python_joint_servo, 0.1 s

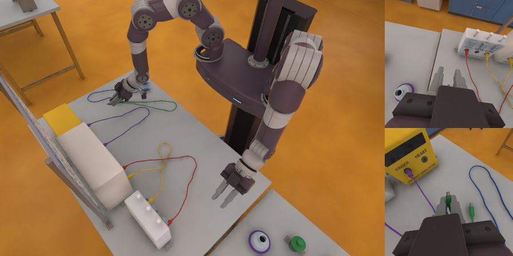R joints 30 38 51 89 1 -44 0, 464 -425 74, 63 -38 -68, -52 -85 0, 13. L joints 22 20 39 116 -25 -42 3, 474 291 184, 74 0 -68, 0 -100 0, 28. Torso joints 778. Base. Camera 745 424 966, -42 -42 -80, -73 68 2
right.servo_j([0.525, 0.659, 0.885, 1.550, 0.019, -0.773, 0.005])
right.gripper.move(0.013)
left.servo_j([0.393, 0.347, 0.681, 2.016, -0.437, -0.738, 0.060])
left.gripper.move(0.028)
torso.move(0.778)
base.move(0.000, 0.000, 0.000)

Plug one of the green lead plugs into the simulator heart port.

right.servo_j([0.597, 0.665, 0.766, 1.491, -0.363, -0.614, 0.123])
right.gripper.move(0.000)
left.servo_j([0.391, 0.347, 0.680, 2.016, -0.435, -0.736, 0.061])
